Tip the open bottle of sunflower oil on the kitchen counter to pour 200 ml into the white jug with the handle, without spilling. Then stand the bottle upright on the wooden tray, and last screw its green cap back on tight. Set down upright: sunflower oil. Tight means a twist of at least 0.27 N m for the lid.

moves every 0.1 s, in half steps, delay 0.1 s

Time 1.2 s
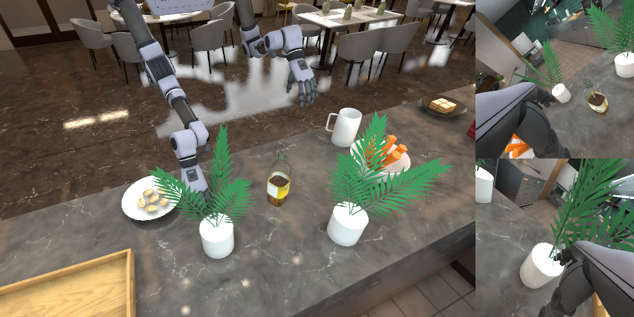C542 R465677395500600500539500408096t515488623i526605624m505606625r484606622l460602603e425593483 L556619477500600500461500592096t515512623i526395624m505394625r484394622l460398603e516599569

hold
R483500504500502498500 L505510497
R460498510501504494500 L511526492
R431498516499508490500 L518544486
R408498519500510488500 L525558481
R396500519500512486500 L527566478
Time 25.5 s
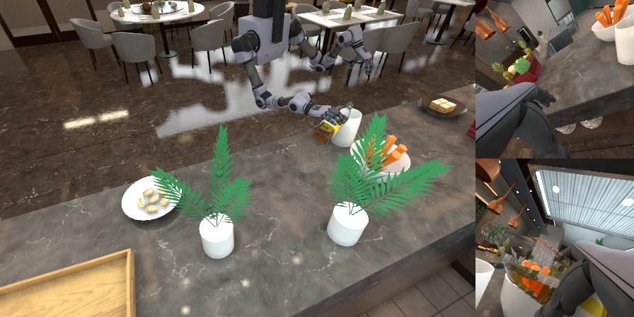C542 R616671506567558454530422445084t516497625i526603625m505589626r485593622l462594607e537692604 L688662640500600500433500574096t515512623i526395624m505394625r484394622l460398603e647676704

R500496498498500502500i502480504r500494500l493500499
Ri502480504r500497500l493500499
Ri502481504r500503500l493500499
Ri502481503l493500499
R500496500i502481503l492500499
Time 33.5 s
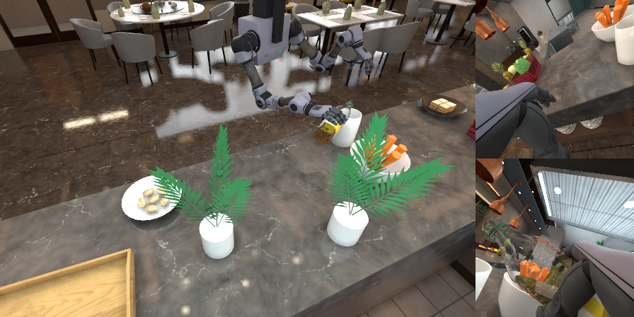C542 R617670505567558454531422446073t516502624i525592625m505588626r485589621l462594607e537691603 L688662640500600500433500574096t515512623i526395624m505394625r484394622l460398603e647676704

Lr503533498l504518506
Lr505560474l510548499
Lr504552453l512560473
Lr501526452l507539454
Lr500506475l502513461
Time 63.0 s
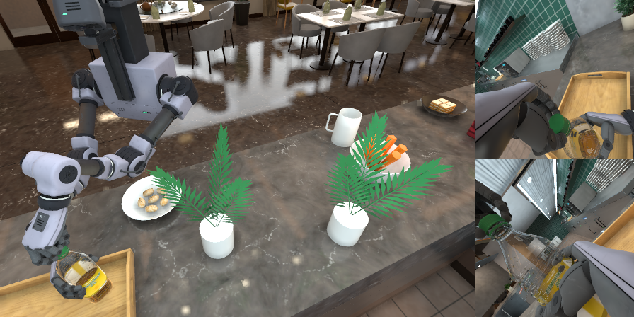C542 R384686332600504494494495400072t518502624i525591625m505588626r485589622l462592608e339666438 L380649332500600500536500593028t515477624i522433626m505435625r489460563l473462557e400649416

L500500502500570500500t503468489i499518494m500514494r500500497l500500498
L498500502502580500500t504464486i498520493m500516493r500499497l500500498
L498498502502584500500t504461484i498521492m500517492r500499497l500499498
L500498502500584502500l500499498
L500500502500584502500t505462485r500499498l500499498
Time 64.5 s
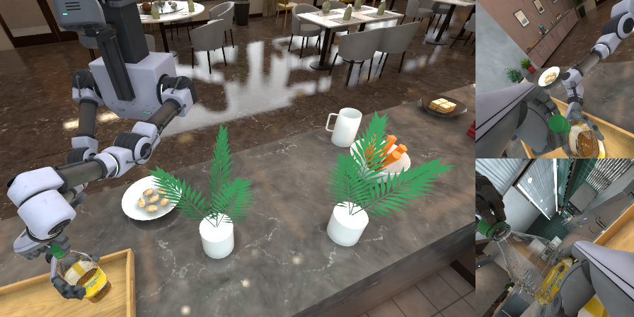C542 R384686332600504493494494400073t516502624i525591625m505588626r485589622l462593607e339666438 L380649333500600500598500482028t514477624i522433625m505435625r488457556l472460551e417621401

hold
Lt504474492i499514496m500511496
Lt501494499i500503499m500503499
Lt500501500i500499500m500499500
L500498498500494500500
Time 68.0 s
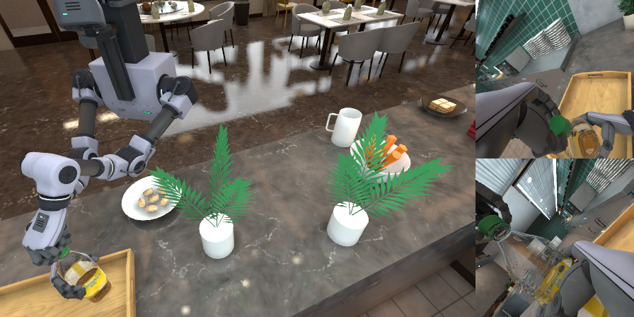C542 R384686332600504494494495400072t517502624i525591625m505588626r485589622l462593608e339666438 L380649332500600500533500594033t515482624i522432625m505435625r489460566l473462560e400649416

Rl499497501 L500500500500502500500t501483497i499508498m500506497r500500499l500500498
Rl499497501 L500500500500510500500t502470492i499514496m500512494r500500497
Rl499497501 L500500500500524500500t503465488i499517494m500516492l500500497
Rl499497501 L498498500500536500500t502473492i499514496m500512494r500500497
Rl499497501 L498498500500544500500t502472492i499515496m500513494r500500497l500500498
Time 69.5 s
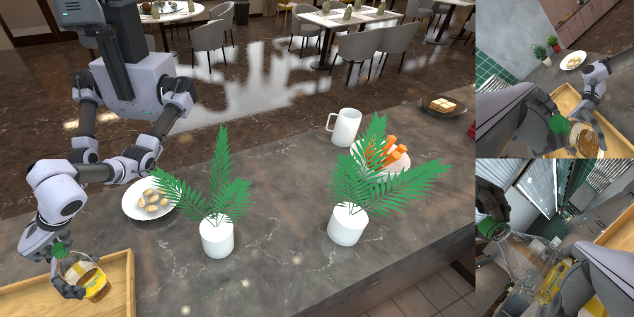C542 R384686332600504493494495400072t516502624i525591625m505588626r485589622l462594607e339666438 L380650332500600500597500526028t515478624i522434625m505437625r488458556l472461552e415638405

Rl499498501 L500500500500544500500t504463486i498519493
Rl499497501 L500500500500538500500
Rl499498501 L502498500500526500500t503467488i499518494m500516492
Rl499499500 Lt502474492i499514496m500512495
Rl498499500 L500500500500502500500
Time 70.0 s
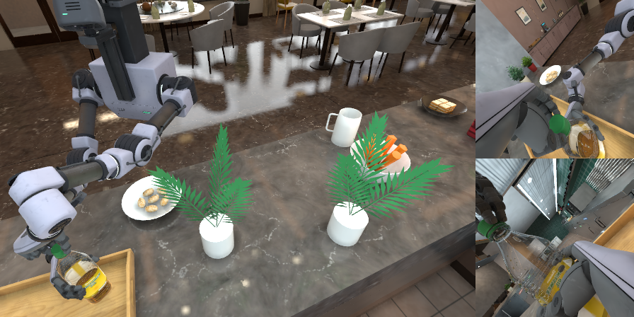C542 R384686332600504493494495400072t516502624i525591625m505588626r485589622l462594607e339666438 L380650333500600500599500483028t515478624i522434625m505437625r488457555l472460551e417622401

Rl499497501 Lt503470491i499516495m500514494
Rl499497501 Lt503468489i499517494m500515493
Rt503543494l499497501 Lt501484496i499508498m500508497
Rl499497501 Lt499500500i500499500m500500501
Rl499497501 L500500500500498500500t500501500m500499500
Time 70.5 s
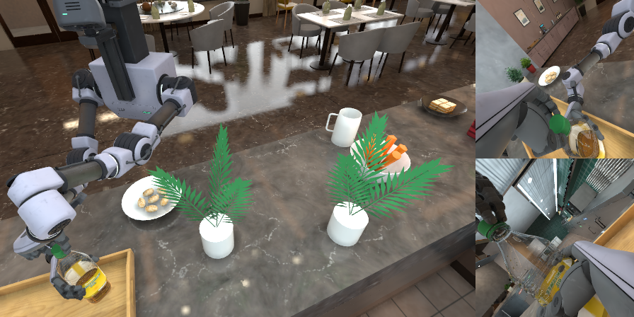C542 R384686332600504493494494400072t516502624i525591625m505588626r485589622l462594607e339666438 L380650333500600500598500483028t515478624i522433625m505436625r488457555l472460551e417621401

Rl499497501 Li500499500
Rl499497501 L500500500500482500500t500500499m500499499
Rl499497501 L500500498500456500500t500501500i500499500m500499500
Rl499497501 L498502498500432500500t500504500i500495500m500494500r500501501l500500501
Rl499497501 L498500498500412500500t500505500i501493500m500489499r500501505l500501504
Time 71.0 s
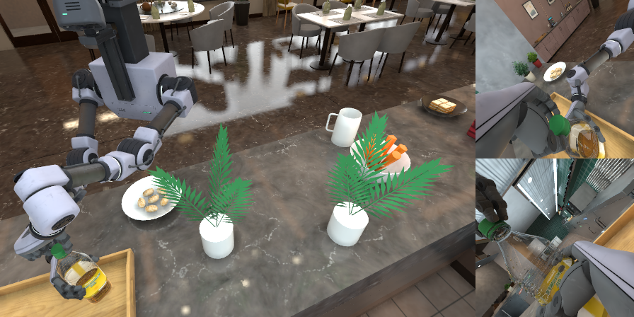C542 R384686332600504494494495400072t517502624i525591625m505588626r485589622l462593607e339666438 L380649332500600500600500499033t515481624i522431625m505433625r488457555l472460551e416630402

Rt501543494l499497501 L500500498502400500500t500502500m500491500r500503506l501502505
Rl499497501 L500500498502400500500t500499500i500498500m500496500r500502507l501502506
Rl499497501 L501500496500404500500t500498500r500501505
Rl499497501 L501500496498414498500t500498500m500501500r500500504l500500503
Rl499497501 L500500498498436498500
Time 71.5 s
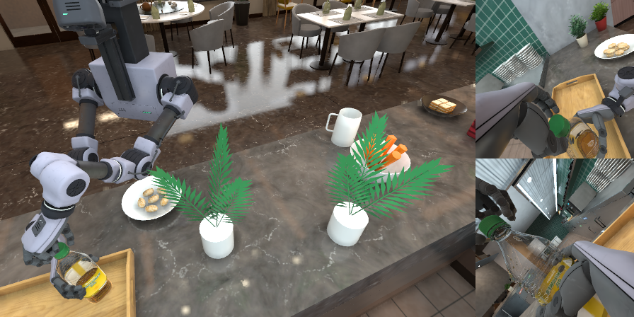C542 R384686332600504494494495400073t517502624i525591625m505588626r485589622l462593608e339666438 L380649332499600501564500577044t515483624i523425625m505424625r489460564l473463558e406648412

Rl499497501 L500498498498472498500
Rl499497501 L500500498500494498500
Rl499497501
Rl499497501
Rl499497501 Lt500498500i500503500m500503500
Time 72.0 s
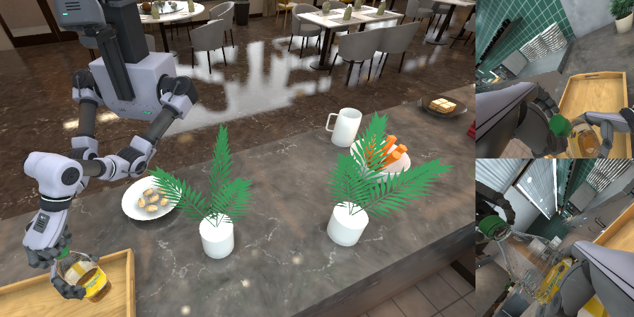C542 R384686332600504494494495400073t517502624i525591625m505588626r485589622l462593608e339666438 L380650332499600500539500592042t515482624i523425625m505424625r489460566l473462559e401649416

Rl499498501 Lt500496500i500505500m500505500
Rl499498501 Li500505500m500505500
Rl499498501 Lt500501500i500505500m500505500
Rl499498500 Li500505500m500505500
Rt501543494l499498500 L500498500500502500500i500505500m500505500
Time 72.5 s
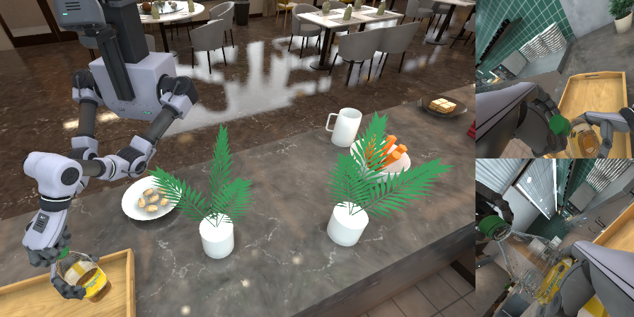C542 R384686332600503494494495400072t517502624i525591625m505588626r485589622l462593608e339666438 L380650332500600500539500592035t515480624i522431625m505430625r489460566l473462559e401649416

Rl499496501 Li500505500m500505500
Rl500492502 L500500498i500501500m500505500
Rl500492502 Lm500505500
Rl500492502 L500500500500502500500t501493499i500504499m500502499
Rl500493502 L500500500500510500500t502478496i499511497m500508496r500500498l500500498
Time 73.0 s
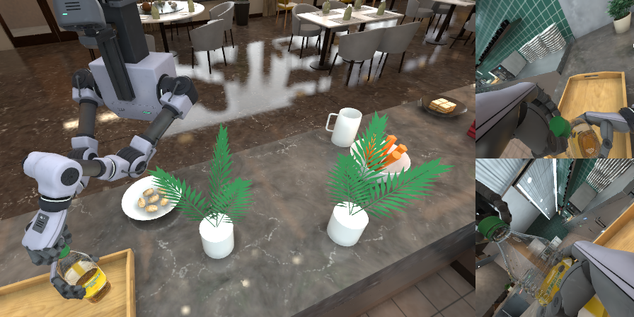C542 R384686332600503494494495400072t516502624i525591625m505588626r485589622l462592607e339666438 L380649332500600500540500592032t515483624i522434626m505437626r489460566l473462559e401649416

Rl500493502 L500500500500522500500t503469492i499515495m500512494r500500497
Rt502543494l500493502 L500500500500536500500i499515495r500500497l500500497
Rl499493502 L500500500500548500500t502469491i499518495m500514494r500500497
Rl499493502 L500500502500552500500t501466488i498520493m500516492r500500497l500500498
Rl499493502 L500500502500554500500t500462487i498522492m500518492r500500497l500500498
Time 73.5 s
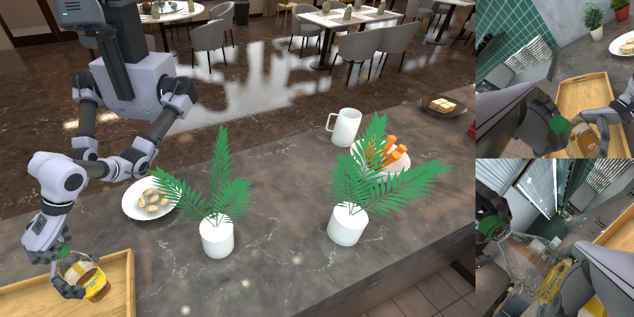C542 R384686332600503493494495400072t516502624i525591625m505588626r485589622l463592607e339666438 L380650332500600500558500581028t517479624i522435625m505437625r489460563l473462556e405648413

Rl499493502 L500500498500484500500t499462486i498523491m500518491r500499497l500500498
Rl499493502 Lr500499497l500499498
Rl499493502 Lt501461485l500499498
Rl499494502
Rl499494502 Lr500499499l500499498
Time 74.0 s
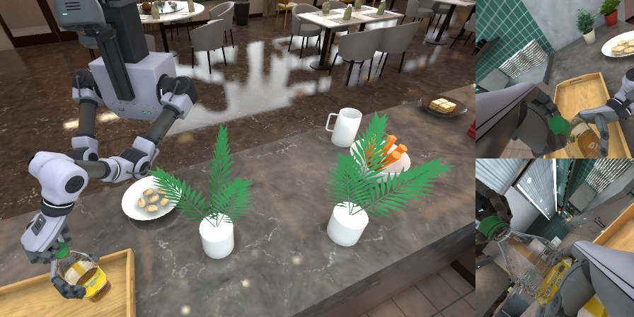C542 R384686332600504493493495400072t517502624i525591625m505588626r485589621l463591608e339666438 L380649332500600500564500577028t514479624i522436626m505437625r488459557l473461553e406648413

Rl499494502 L500500500500506500500
Rl499494502 L498500502500520500500
Rl499494502 L500500500500534500500
Rl499494502 L500500500500544500500
Rl498495502 L500500500500494500500
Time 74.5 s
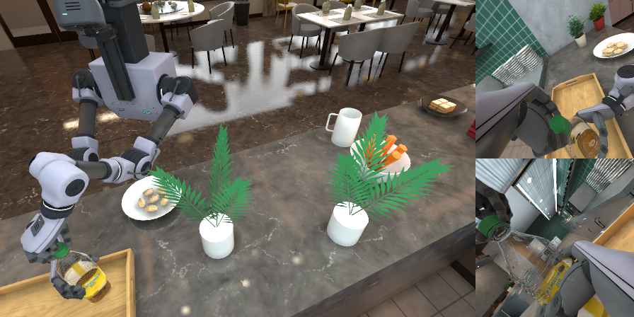C542 R384686332600504493493495400073t517502624i525591625m505588626r485589622l462592608e339666438 L380649332500600500574500567027t517479624i522435626m505438625r488458556l472460551e408647411

Rl498495502
Rl497500500
Rl497499500
Rl497499500
Rl497500500 L500500500500502500500
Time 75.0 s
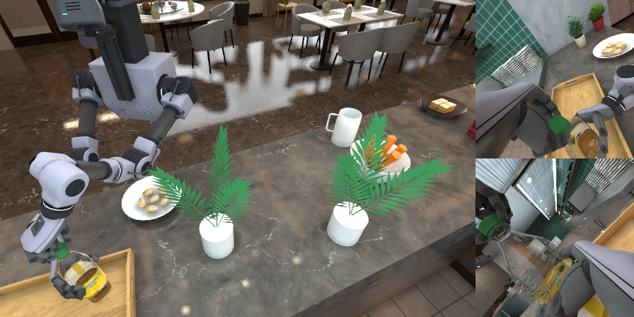C542 R384686332600504493493495400072t516502624i525591625m505588626r485589622l462594607e339666438 L380649332500600499572500569027t515479624i522435626m505437625r488458556l472460551e407647411

Rl499493502 L500500500500512500500
Rl498497501 L500500500500522500500
Rl498496501 L500500500500526500500t500462486r500499499l500499500
Rl499494502 L498500502500526500500
Rl499493502 L500500500500518500500
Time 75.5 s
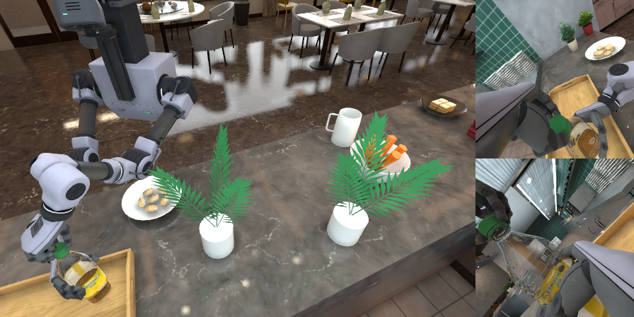C542 R384686332600503493493495400073t516502624i525591625m505588626r485589622l462593607e339666438 L380649332500600499580500560028t518479624i522435626m505438625r488458556l472460551e409646410

Rl498494502
Rl498494502 L500500502502504500500
Rl498494502 L498500502
Rl498494502
Rt503543494l497501499
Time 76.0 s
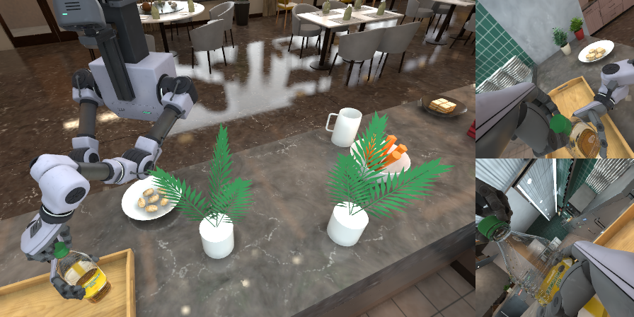C542 R384686332600504492493494400072t516502624i525591625m505588626r485589622l462593608e339667439 L380649332500600500584500554027t517479624i522435626m505438625r488457555l472460551e411645409

Rl497500500 L500500502500508500500t498462486m500517492
Rl497501499 L500500502500514500500
Rl499492502 L500500500500512500500
Rl497498501
Rl497497501
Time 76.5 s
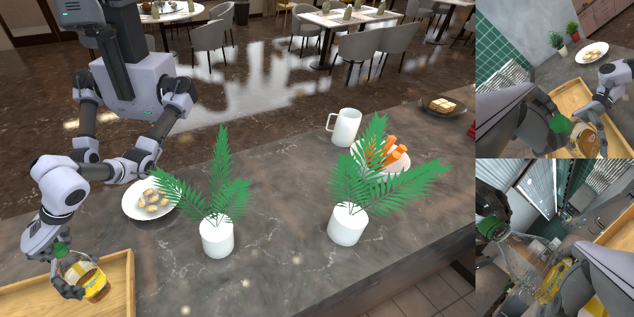C542 R384686332600503492492494400073t516502624i525591625m505588626r485589622l462594607e339667439 L380649332500600499587501549027t516479624i522435626m505439625r488457555l472460551e411644408

Rl497498501
Rl497498500 Lt498469490i499519493m500513494
Rl497499500 Lt498488498i500507498m500505498
Rl498497501 Lt500501500i500499500m500499500
Rl499492502
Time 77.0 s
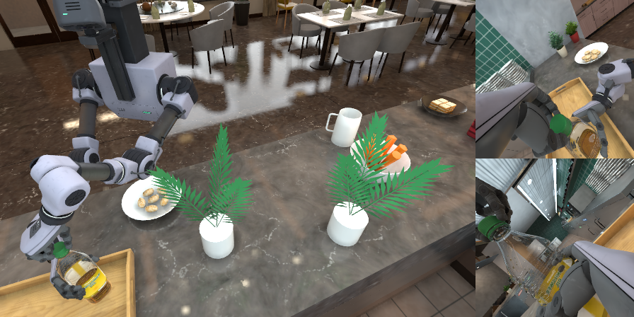C542 R384686332600503492492494400072t516502624i525591625m505588626r485589622l462593607e339667439 L380649332500600499587501549027t516479624i522434626m505439625r488457555l472460551e412644408

Rl498492502 Lm500499500
Rl498494502 Lt500500499i500500499m500499500
Rl498494502 Lt500502500i500498500m500497500
Rl498494502 Lt500505500i501493500m500491500r500501503l500501502
Rl498494502 Lt499506500i501490499m500485499r500502506l500501504
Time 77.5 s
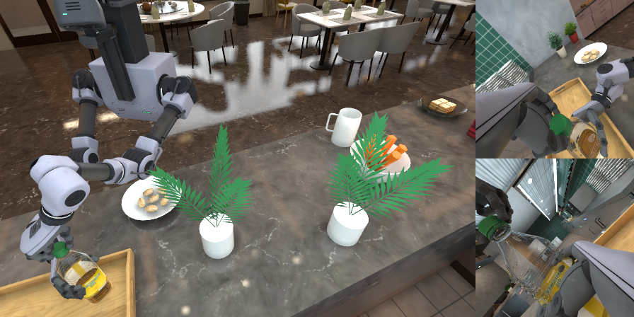C542 R384686332600503493493494400072t516502624i525591625m505588626r485589622l462592608e339666438 L380649332500600499588501548032t516481624i522432626m505437625r488457555l472460551e412644408

Rl498495501 Li501492499m500487500r500503507l500501504
Rl498495501 Lt499501500m500494500r500501506l500501504
Rl498495501 Lt500498500r500500504l500501504
Rl498494502 Ll500501503
Rt502543494i499478500l498494502 Lt500498500r500500502l500501502
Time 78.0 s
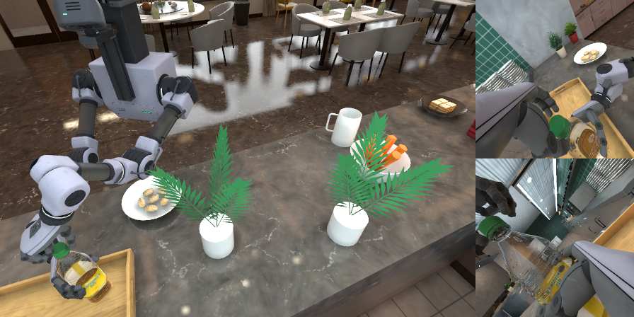C542 R384686332600504494494495400072t517502624i525591625m505588626r485589622l462592608e339666438 L380650332500600499588500548050t515487624i523422625m505422625r489460564l473461556e412644408

Ri499478500l498494502
Ri499478500l498495501
Ri499478500l497495501
Rt501541495i499479500l497496501
Rt500530498i500487500m500488497l497497501
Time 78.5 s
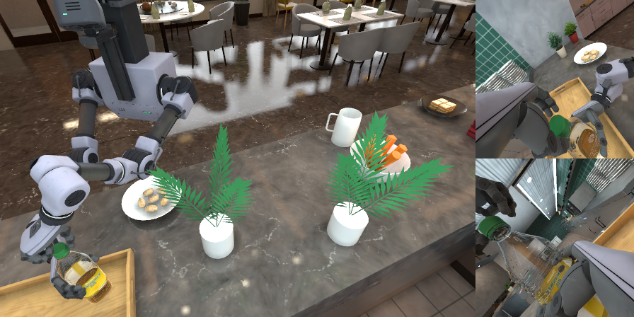C542 R384686332600504494494495400072t517502624i525591625m505588626r485589622l462592608e339666438 L380649332500600499588500548047t515484624i523422625m505422625r489460566l473462559e412644408

Rt499507503i501505498m500499497r500502499l497498501
Rt499482498i503524491m500522493r498518495l497504498
Rt499466487i504535484m500538484r497531489l494519488
R500502500500502500500t500468485m500538482r497533486l494527479
Rt500480487r498521489l494524479
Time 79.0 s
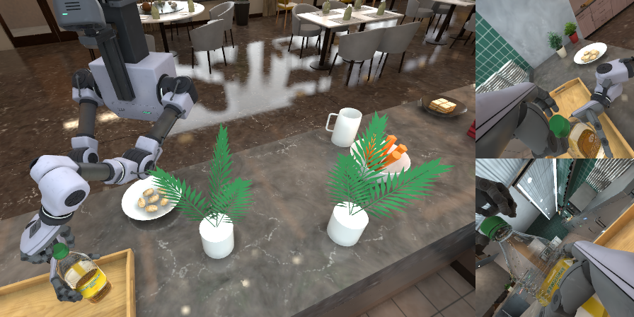C542 R384686332600504494494495400096t515491624i526608620m505602622r484601619l462596606e339666438 L380649332500600499588500548047t515484624i523422625m505422625r489460566l473462559e412644408

R500502500500500500500i501508494
R500500500t500496496r499507494l499505494
hold
Rt500499498
R496500501t500499499 L500498500t500503500i500497500m500497500
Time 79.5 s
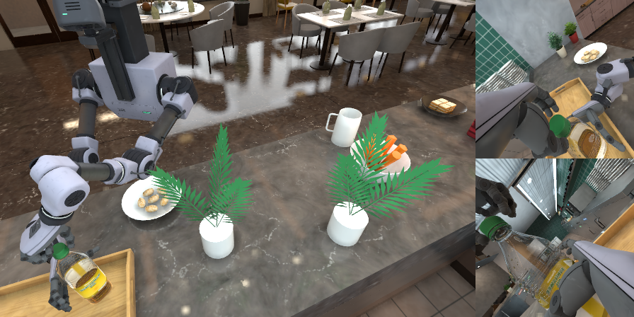C542 R384686332600504493493495400096t515463608i529632605m505633605r481632602l455625582e339666438 L380649332500600499588501548047t515484624i523422625m505422625r489460566l473462559e412644408

R482500501 L500492500500498500500t500507500i501494500m500494500
R465500501498502500500 L500484500t500508500i501493500m500493500
R451498503 L500480502t500505500
R443498504 L501474506
R443498504 L504468513
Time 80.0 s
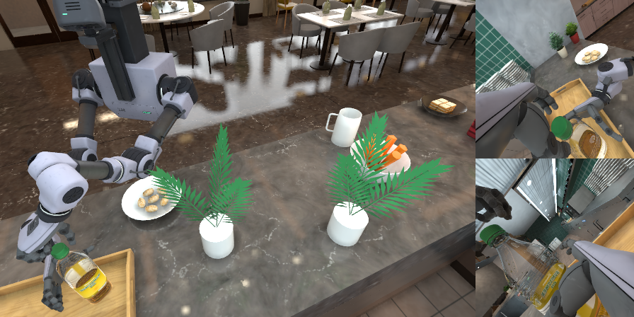C542 R377686332600503492492494400096t515463607i529632605m505633605r481633602l455625582e336668439 L380647332500600499587500549062t515492624i524415625m505415625r489460566l473462559e411642408

R451496503 L508466517
R469498504 L508476517
R486500502 L506486513
L503494508
hold
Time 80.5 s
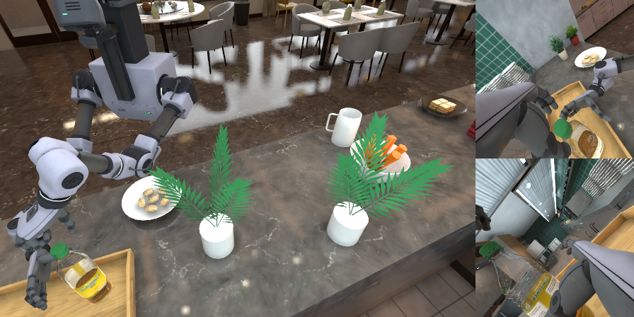C542 R366686333600503492492494400096t515463607i529632605m505633605r481633602l455625582e330668440 L381640336500600499587501549063t515492624i524414625m505414625r489460566l473462559e411641407

hold
R490496503 L503492505496500501500
R477492507 L505484511492500503500
R462488511 L506478517489500506500
R456486514 L507472521487500508500
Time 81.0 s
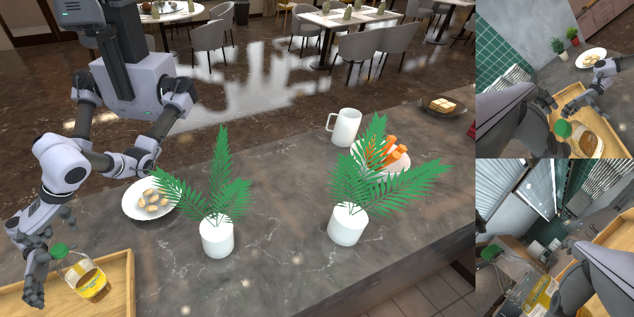C542 R364685334600503492492494400096t515463607i529632605m505633605r481633602l455625582e329670441 L382637337499600496587503549063t515492624i524414625m505414625r489460566l473462559e411643408

R452484513 L511470524485500508500
R454486513 L509472523485500506500
R466490509 L506478517489500505500
R481494505 L503486508493500503500
R492496503 L504494503
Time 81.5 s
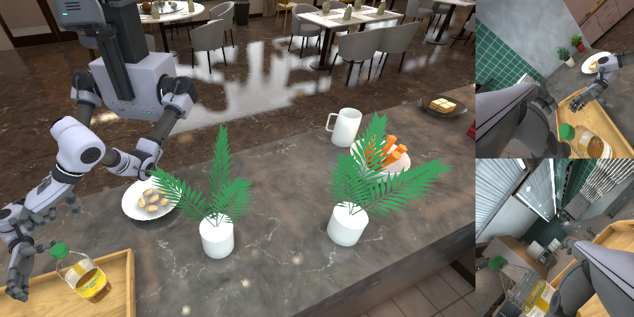C542 R352681337600504492492494401096t515463607i529632605m505633605r481633602l455625582e323673445 L384631342493598483587515548063t515492624i524414625m505414625r489460566l473462559e411648410

hold
hold
hold
hold
hold
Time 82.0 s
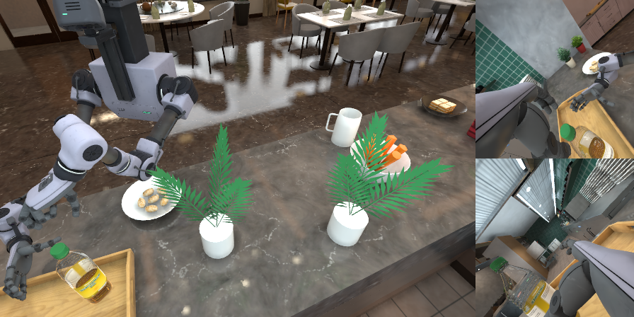C542 R351681338600503492492494400096t515463607i529632605m505633605r481633602l455625582e322673445 L384629343492598481587516547063t515492624i524414625m505414625r489460566l473462559e411648410

hold
hold
hold
hold
hold
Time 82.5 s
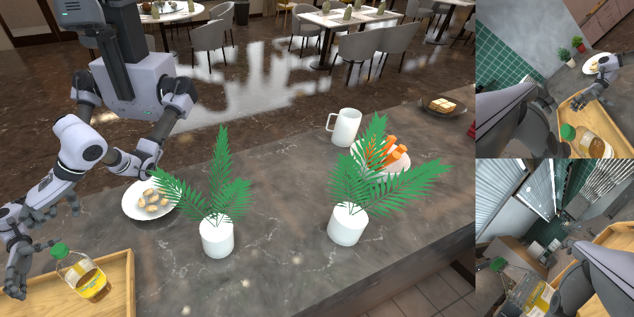C542 R351681338600503492492494400096t515463607i529632605m505633605r481633602l455625582e322673445 L384629343492598481587516547063t515492624i524414625m505414625r489460566l473462559e411648410

hold
hold
hold
hold
hold
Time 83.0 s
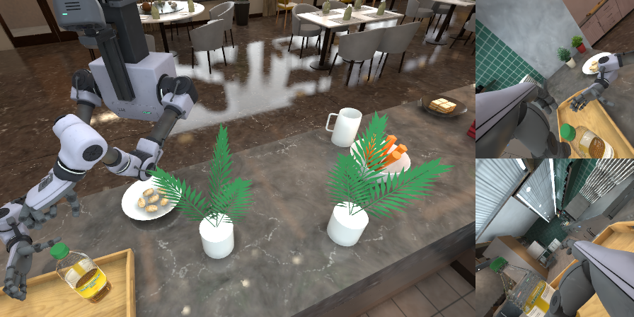C542 R351681338600503492492494400096t515463607i529632605m505633605r481633602l455625582e322673445 L384629343492598481587516547063t515492624i524414625m505414625r489460566l473462559e411648410

hold
hold
hold
hold
hold
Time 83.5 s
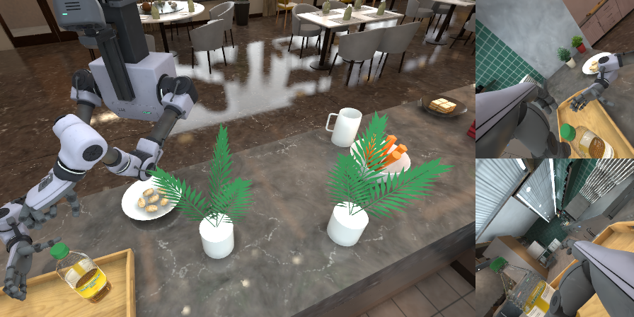C542 R351681338600503492492494400096t515463607i529632605m505633605r481633602l455625582e322673445 L384629343492598481587516547063t515492624i524414625m505414625r489460566l473462559e411648410

done
